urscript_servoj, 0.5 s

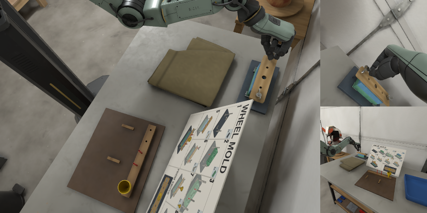R joints 42 43 65 -21 -56 8, 650 -587 114, 0 -37 -93, 63 -72 28, 0, tips 20 48 149, 22 65 151, 8 54 76, -13 51 68. Torso joints 588. Base. Camera 120 -783 714, 13 39 -91, 85 -52 -10
servoj([0.7267, 0.7447, 1.1356, -0.3618, -0.9827, 0.1374])
rq_move(255)
set_thumb([0.020, 0.048, 0.149])
set_index([0.022, 0.065, 0.151])
set_middle([0.008, 0.054, 0.076])
set_ring([-0.013, 0.051, 0.068])
set_torso([0.588])
set_base([0.000, 0.000, 0.0000])

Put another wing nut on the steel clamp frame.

servoj([0.7104, 0.8444, 0.9953, -0.3845, -1.0804, 0.0902])
set_thumb([0.022, 0.062, 0.145])
set_index([0.024, 0.051, 0.145])
set_middle([0.008, 0.053, 0.076])
